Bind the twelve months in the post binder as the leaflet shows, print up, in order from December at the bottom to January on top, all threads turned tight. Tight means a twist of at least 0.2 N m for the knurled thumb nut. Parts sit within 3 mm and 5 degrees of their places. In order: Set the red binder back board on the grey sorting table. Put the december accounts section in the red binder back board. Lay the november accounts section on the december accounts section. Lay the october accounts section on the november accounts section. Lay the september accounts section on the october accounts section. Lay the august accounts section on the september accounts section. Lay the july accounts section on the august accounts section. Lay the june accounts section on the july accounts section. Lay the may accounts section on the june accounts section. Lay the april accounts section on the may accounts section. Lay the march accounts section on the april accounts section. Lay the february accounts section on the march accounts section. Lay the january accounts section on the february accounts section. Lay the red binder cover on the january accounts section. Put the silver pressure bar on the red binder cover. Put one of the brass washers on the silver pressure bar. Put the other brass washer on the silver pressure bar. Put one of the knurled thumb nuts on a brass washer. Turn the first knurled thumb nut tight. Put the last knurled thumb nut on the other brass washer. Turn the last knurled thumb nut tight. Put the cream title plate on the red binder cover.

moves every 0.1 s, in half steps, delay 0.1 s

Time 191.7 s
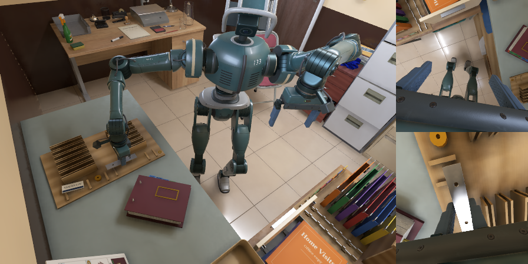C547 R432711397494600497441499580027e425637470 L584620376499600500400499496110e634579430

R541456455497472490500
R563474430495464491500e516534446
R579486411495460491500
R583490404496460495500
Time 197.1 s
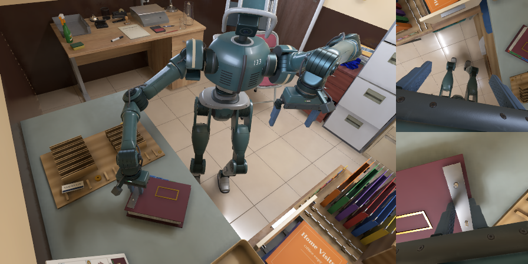C547 R457707357502600500402502518027e447651432 L584620376499600500400499496110e634579430

hold
hold
hold
R500500500500500500500
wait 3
R500500500500500500510
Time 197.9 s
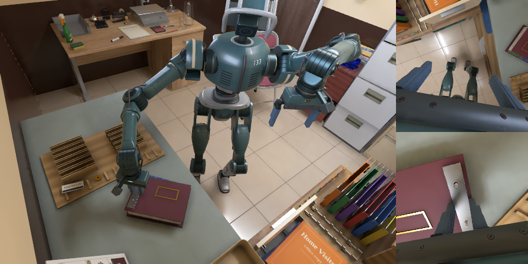C547 R457707357501600500402501518027e447651432 L584620376499600500400499496110e634579430

R500500500500500500509
hold
hold
R499490498
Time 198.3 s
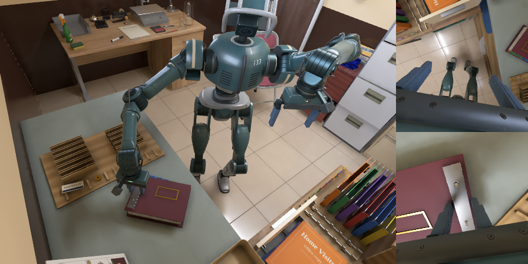C547 R457707357501600500402501518036e447651432 L584620376499600500400499496110e634579430

R499466496498500499500
R501452504493504490500
R503462524482510472500
R505482553474516460493
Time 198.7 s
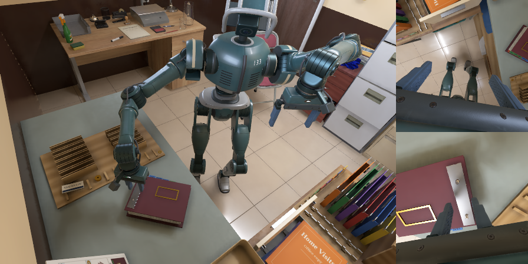C547 R457700358507600496402508520036e445649433 L584620376499600500400499496110e634579430

R506494586475520457500
R511498611481520464500
R518496624491520476500
R524496628501518487500
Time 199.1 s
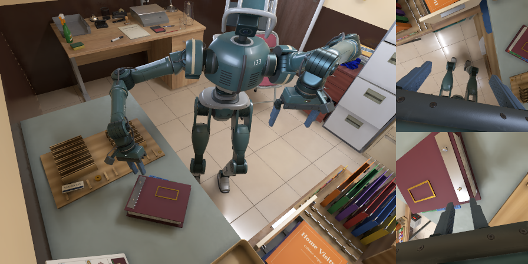C547 R458698377531592478412537529029e429645459 L584620376499600500400499496110e634579430

R530496627508516498500
R536496625515516508500
R542496619524516518500
R544500602529514527500
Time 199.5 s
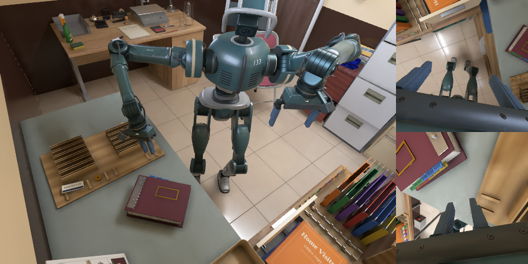C547 R465697404526594480416533543029e424623479 L584620376499600500400499496110e634579430

R535512573527512530500
R523522545520510528500
R511530524517508522500
R506530513513504517500
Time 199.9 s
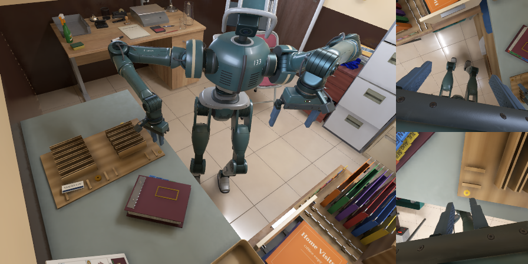C547 R471700418505600495416507553029e424624478 L584620376499600500400499496110e634579430

R503518503507502509500
hold
hold
R499524502500514500500
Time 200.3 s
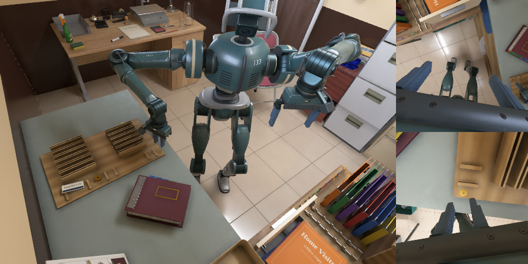C547 R472703418500600500416500555029e424632474 L584620376499600500400499496110e634579430

R497550505501528498500
R497558505501526498500
R499550502500516500500
R501542502500508500500
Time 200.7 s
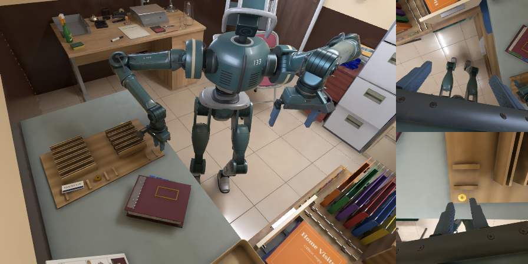C547 R471712419501600500426500567029e424634473 L584620376499600500400499496110e634579430

R501538502
R500530500
R500524500
R500512500
